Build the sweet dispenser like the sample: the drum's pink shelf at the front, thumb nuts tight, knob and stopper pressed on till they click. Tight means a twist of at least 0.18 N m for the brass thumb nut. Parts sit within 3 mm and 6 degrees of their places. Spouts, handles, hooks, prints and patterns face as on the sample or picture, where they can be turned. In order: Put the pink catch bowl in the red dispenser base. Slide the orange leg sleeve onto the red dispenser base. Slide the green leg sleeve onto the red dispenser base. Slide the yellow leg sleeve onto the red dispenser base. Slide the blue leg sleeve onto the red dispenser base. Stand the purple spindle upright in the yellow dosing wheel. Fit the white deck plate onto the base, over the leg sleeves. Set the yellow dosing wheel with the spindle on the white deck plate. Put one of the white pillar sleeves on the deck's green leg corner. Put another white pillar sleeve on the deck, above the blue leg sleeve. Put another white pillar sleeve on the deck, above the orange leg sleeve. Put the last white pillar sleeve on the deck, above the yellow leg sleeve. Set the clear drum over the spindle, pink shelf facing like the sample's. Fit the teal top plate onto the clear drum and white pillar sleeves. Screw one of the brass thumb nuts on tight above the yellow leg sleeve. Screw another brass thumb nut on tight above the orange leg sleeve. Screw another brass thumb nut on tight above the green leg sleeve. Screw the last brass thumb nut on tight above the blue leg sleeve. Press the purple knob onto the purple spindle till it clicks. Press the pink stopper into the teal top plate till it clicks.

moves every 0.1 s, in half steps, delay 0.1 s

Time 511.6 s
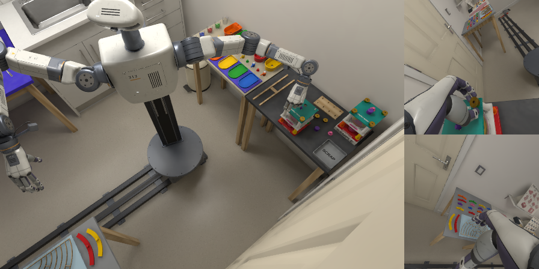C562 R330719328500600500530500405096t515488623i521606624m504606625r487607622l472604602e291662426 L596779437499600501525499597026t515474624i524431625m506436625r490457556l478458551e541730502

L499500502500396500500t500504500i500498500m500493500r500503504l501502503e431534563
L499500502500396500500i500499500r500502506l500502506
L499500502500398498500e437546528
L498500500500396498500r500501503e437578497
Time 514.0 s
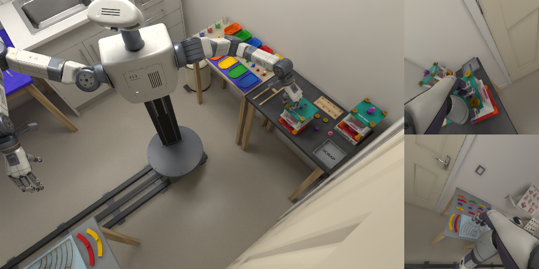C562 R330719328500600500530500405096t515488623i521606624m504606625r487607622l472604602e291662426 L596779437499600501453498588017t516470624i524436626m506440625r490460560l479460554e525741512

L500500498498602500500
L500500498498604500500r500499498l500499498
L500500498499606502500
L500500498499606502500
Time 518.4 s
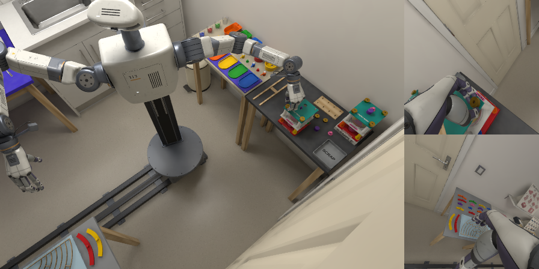C562 R330719328500600500530500405096t515488623i521606624m504606625r487607622l472604602e291663426 L596779437500600501493499600016t516470624i524436625m505441625r491460560l479460555e533735509

L498500499498606500500
L498498499498594500500t500493498m501504499r499499498l500499498
L498498500500572500500
L499498502500546500500
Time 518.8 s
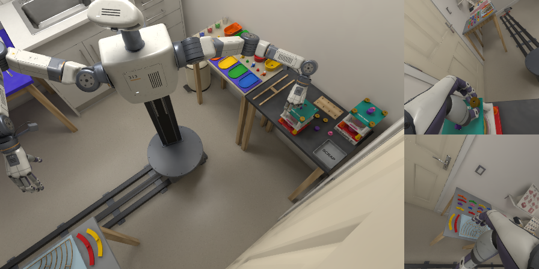C562 R330719327500600500530500405096t515488623i521606624m504606625r487607622l472604602e291663426 L596779436500600500557500582017t516471624i524437625m506441625r490459558l479459552e545728497

L499498502500520500500r500499499l500499498
hold
hold
L499500504r500499499
L498500500500500500500
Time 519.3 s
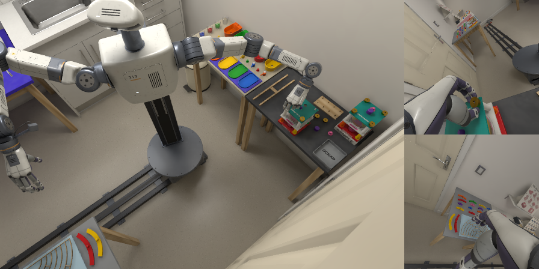C562 R330719327500600500530500405096t515488623i521606624m504606625r487607622l472604602e291663426 L596779436500600500564501577017t515471624i524437625m507441625r490458556l478458551e547726495

hold
L500498502
hold
Lt500495499i499504499m500502499
L499500504502494500500t500499500i500501500m500501500
L499500504502484500500t500502500i500498500m500498500
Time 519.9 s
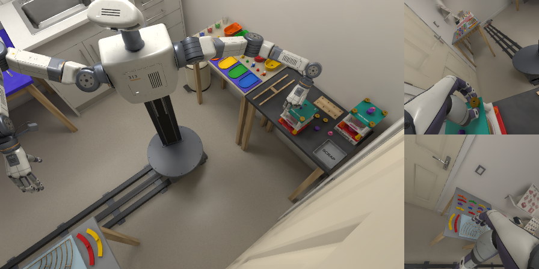C562 R330719327500600500530500405096t515488623i521606624m504606625r487607622l472604602e291663426 L596779436499600500562500578018t515472624i524436626m507440626r490458556l478458551e547727495

L499500504502468500500t500504500i500496500m500496500
L499500504500444500500t500507500i500494499m500490499r500501502l500501501
L499500504500418500500m500489499r500503503l501503503
L501500504502402500500t500501501i500497500m500493500r500501506l500501504e435538560
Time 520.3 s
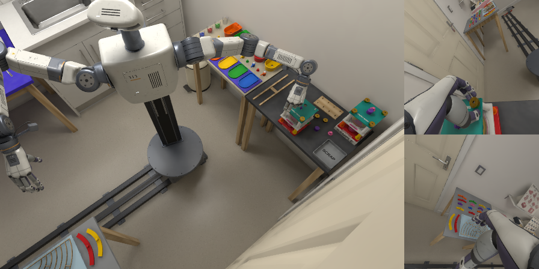C562 R330719328500600500530500405096t515488623i521606624m504606625r487607622l472604602e291663426 L596779436499600501528500596031t515477624i524431625m507431625r490459558l478460552e539733502

L501498504501398498500r500501504l500501503
L500498502500396498500t500499500m500501500r500500503l500500505
L498500500500400498500m500501500r500500502e443540527
L498500500500402500500r500500502l501500504e452548506
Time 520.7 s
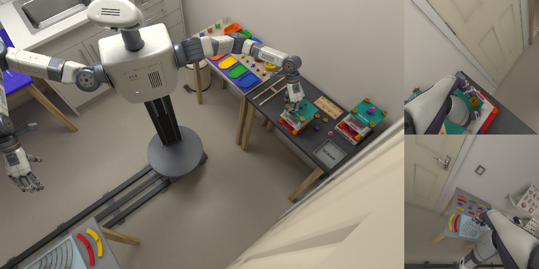C562 R330719328500600500530500405096t515488623i521606624m504606625r487607622l472604602e291662426 L596779437499600501454499589032t515477624i524429625m507429625r490460562l478461557e526740512

L500500500500400500500r500500502
L500500500500398500500r500500502
L498502500500398500500r500500502
L498500500502396500500
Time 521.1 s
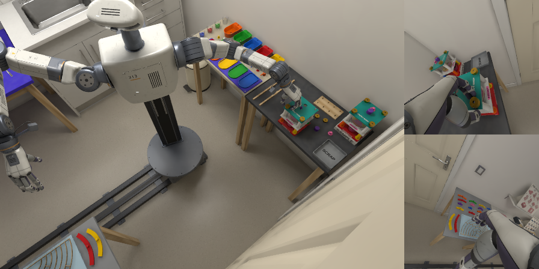C562 R330719328500600500530500405096t515488623i521606624m504606625r487607622l472604602e291662426 L595779437499600500406499535032t515477624i524429625m507429625r490460565l479461559e521749508

L498500500502394500500
L500500498502400500500t500496500i500505500m500505500e539518434
L500500498502418500500
L500500502504442501500t500496500i500505500m500505500
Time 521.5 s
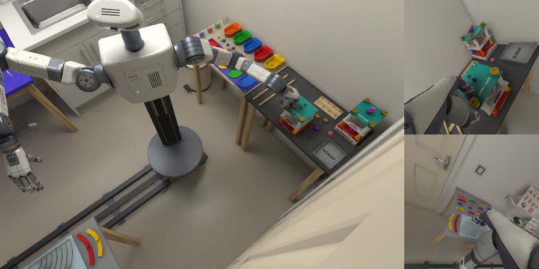C562 R330719328500600500530500405096t515488623i521606624m504606625r487607622l472604602e291662426 L595779437500600499406500465026t515474624i524433625m507433625r490460566l479461560e527755495

L500500502502472501500t500496500i500505500m500505500
L500500502502498501500i500505500m500505500
L500502502500526502500t500501500i500506500m500505500
L500502502500550502500i500500499m500505500e485484545
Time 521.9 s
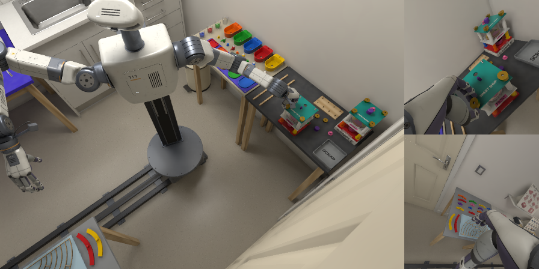C562 R330719328500600500530500405096t515488623i521606624m504606625r487607622l472604602e291662426 L595779437500600500408500461020t515473625i524437626m506439625r490460566l479461560e528755494

L500502502500576500500t500496499i499502499m500501499
L500502500498596500500t500490498i499504499m500501499r500499499l500500499
L500500500498604500500t501487498i499507499m500503498r500500497l500500497
L501500498498602500500t500489498i499508498m499504498
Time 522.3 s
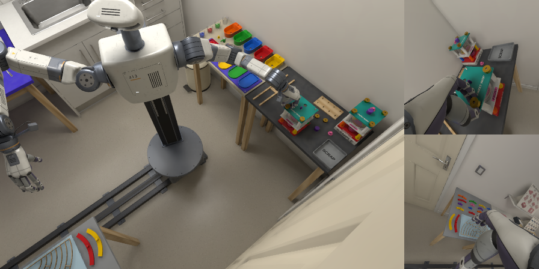C562 R330719328500600500530500405096t515488623i521606624m504606625r487607622l472604602e291663426 L595779438499600501406499534017t516470624i524436626m507440625r490460564l479461558e522749508

L501500498498600500500i499510497m499506498r500500497l501500497
L501500498498602500500r500500497l501499498
L501500498498602500500m500505498r500500497l501499498
L500500498498600500500r500500497l500500498
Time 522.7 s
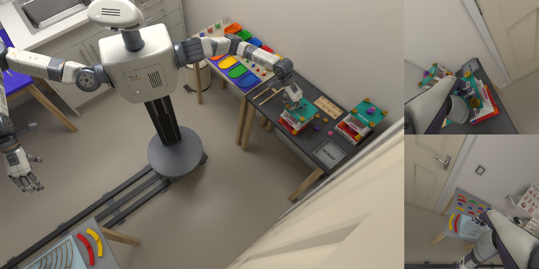C562 R330719328500600500530500405096t515488623i521606624m504606625r487607622l472604602e291663426 L596779437499600501446499584016t515470624i524437626m506441625r490460561l479460555e526739513

L500500498498602500500
L498500499499604502500t501490497r500499497l500500498
L498500499500606502500
L498500499500604500500
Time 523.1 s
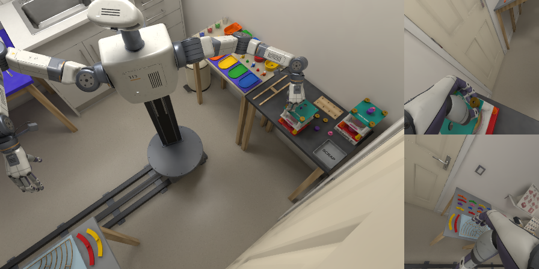C562 R330719328500600500530500405096t515488623i521606624m504606625r487607622l472604602e291662426 L596779436499600501520500598016t515470624i524437626m506441625r491459558l479460553e538733504

L498500500498586500500t502492498m500503499r499499499l500499499
L499500502498564500500t502493499i498507498m500502500
L499500502500536500500r499499499l500499499
Lt501492498i499508498m500503499r500498499
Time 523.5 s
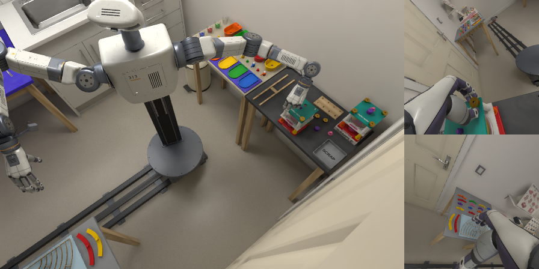C562 R330719327500600500530500405096t515488623i521606624m504606625r487607622l472604602e291662426 L596779436499600500564501577017t515471625i523437626m506441625r490458557l478459552e547727495

L501500504t501490497i499509497
Lt501489497i499510497m500504498
Lt501490497
L500500500500500500500
hold
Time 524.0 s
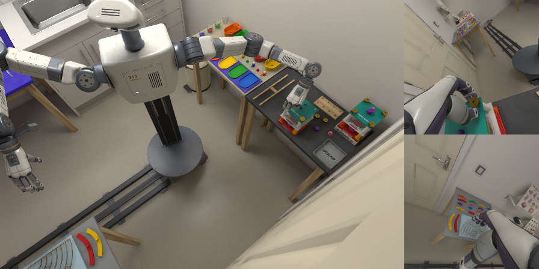C562 R330719327500600500530500405096t515488623i521606624m504606625r487607622l472604602e291662426 L596779436499600500564501576016t515470624i524437626m506441625r490457556l478459551e547726494

hold
hold
L500500500500500500500
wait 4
L500500502502496500500t501494499i499505499m500502500
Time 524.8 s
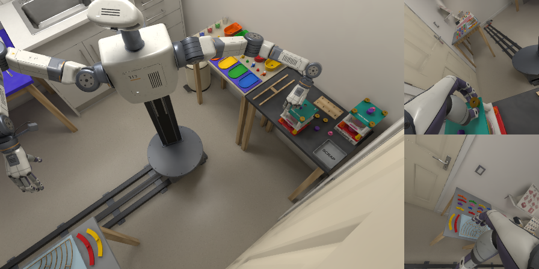C562 R330719328500600500530500405096t515488623i521606624m504606625r487607622l472604602e291662426 L596779436499600499565501576016t515470624i524437626m506441625r490457556l478459551e547726494

L501500504502488500500t500499500i500501500m500501500
L501500504502472500500t500502500i500498500m500498500
L501500504500454500500t500504500i500496500m500496500
L499500504500428500500t501508500i499492499m500491499r500501502l500501502
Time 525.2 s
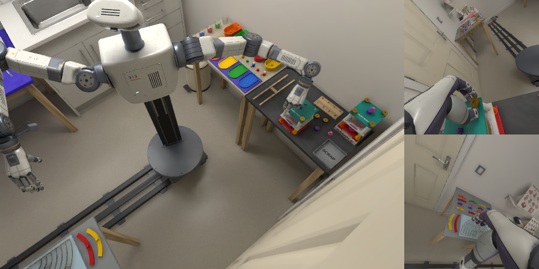C562 R330719327500600500530500405096t515488623i521606624m504606625r487607622l472604602e291662426 L596779436499600500548500588021t514473624i524435626m506438625r490457556l478459551e543730498

L501502504502408500500t501506500m500490499r500503503e437536561
L501500504501398498500t500502500i500497499m500494500r500502506l500502505
L499498502500396498500t500499500r500500504l500501503
L498498500498398499500i500501500r500500503e438538534
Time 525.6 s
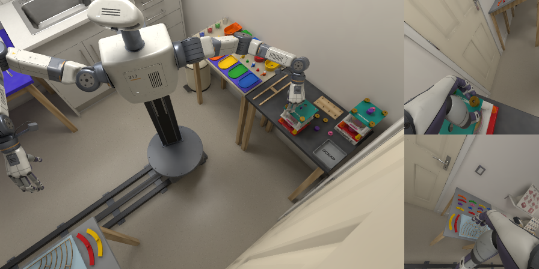C562 R330719328500600500530500405096t515488623i521606624m504606625r487607622l472604602e291663426 L596779437500600501477499597033t515477624i524429625m506429625r490459561l478461556e530737511

L498500500500400500500r500500502l501500502e447550509
L500500500500400500500r500500502
L500502500500402500500r500500502
L498502499500398500500r500500502l500500502
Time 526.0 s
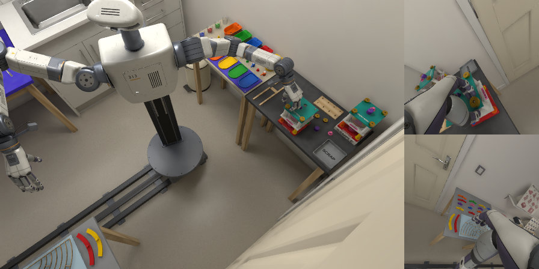C562 R330719328500600500530500405096t515488623i521606624m504606625r487607622l472604602e291662426 L596779437499600500423499564032t515477624i524430625m506429625r490459563l479461557e521746511

L498500499502396500500r500500502
L498500500502394500500
L500500500502396501500t500497500i500503500m500503500r500501501e538520437
L500500500502412501500t500495500i500505500m500505500
